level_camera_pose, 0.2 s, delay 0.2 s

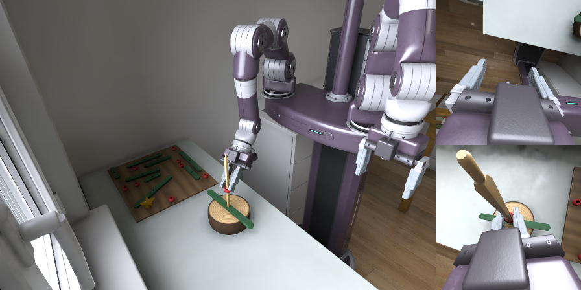R -6 598 714, -39 70 -59, -83 0 55, 22. L 343 409 485, 0 100 0, -58 0 82, 94. Base. Camera 1529, -3 52 85, 100 6 0
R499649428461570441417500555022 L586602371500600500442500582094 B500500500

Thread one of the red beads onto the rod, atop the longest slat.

R499666429461570440417500555014
